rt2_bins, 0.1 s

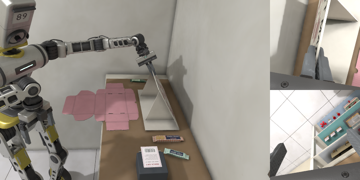R 355 -191 194, 0 0 -100, 0 100 0, 110. L 621 409 259, 57 -7 -82, -76 -43 -49, 3. Base. Camera 942 -632 808, -32 79 -52, 91 41 6

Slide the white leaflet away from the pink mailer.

0 128 128 128 128 128 128 0 131 130 130 128 128 128 255 128 128 128
